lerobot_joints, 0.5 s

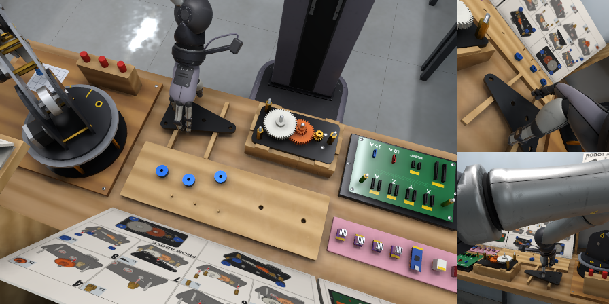R joints 119 64 31 120 -141 -41 83, 472 -221 43, 0 0 -100, 100 -1 0, 79, tips 12 -6 104, 20 85 106, 5 85 105, -8 34 55. Torso joints 728. Base. Camera 809 -19 661, -39 -14 -91, -31 95 -2
{"j1.pos": 119.5, "j2.pos": 63.9, "j3.pos": 31.4, "j4.pos": 120.3, "j5.pos": -140.9, "j6.pos": -41.2, "j7.pos": 83.1, "grip.pos": 98, "thumb_x.pos": 12.4, "thumb_y.pos": -6.3, "thumb_z.pos": 104.2, "index_x.pos": 19.7, "index_y.pos": 85.0, "index_z.pos": 105.6, "middle_x.pos": 4.9, "middle_y.pos": 85.4, "middle_z.pos": 105.4, "ring_x.pos": -8.1, "ring_y.pos": 34.2, "ring_z.pos": 55.3, "t1.pos": 728.4, "forward.pos": 0.0, "left.pos": 0.0, "turn_left.pos": 0.0}

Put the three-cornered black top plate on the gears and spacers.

{"j1.pos": 115.1, "j2.pos": 62.6, "j3.pos": 32.6, "j4.pos": 118.2, "j5.pos": -144.7, "j6.pos": -40.0, "j7.pos": 86.4, "grip.pos": 97, "thumb_x.pos": 12.5, "thumb_y.pos": -6.2, "thumb_z.pos": 104.1, "index_x.pos": 19.6, "index_y.pos": 85.0, "index_z.pos": 104.9, "middle_x.pos": 4.8, "middle_y.pos": 85.6, "middle_z.pos": 105.4, "ring_x.pos": -8.1, "ring_y.pos": 34.1, "ring_z.pos": 54.7, "t1.pos": 728.4, "forward.pos": 0.1, "left.pos": 0.0, "turn_left.pos": 0.0}
